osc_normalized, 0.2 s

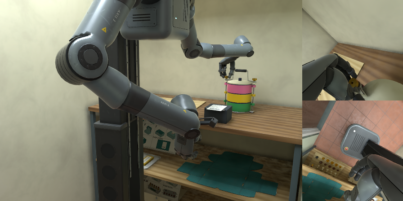R 190 -6 886, 14 92 -36, -29 -31 -91, 35, tips 17 21 124, 26 72 125, 6 73 124, -15 73 121. L 223 768 1049, -1 -1 -100, 82 -58 0, 20, tips 16 -28 124, 25 -65 124, 6 -65 125, -13 -40 67. Base. Camera 356 -883 1244, -35 91 -21, 93 36 -1

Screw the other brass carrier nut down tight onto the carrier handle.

[0.000, 0.000, 0.000, 0.000, 0.000, 0.000, 0.28, 0.000, 0.000, 0.000, 0.000, 0.000, 0.000, 0.000, 0.000, 0.000, 0.000, 0.000, 0.000, 0.004, -0.009, -0.005, -0.008, -0.012, -0.390, 0.95, 0.012, -0.089, -0.031, -0.005, 0.037, -0.014, 0.000, 0.048, -0.024, 0.001, 0.001, -0.016, 0.000, 0.000, 0.000]
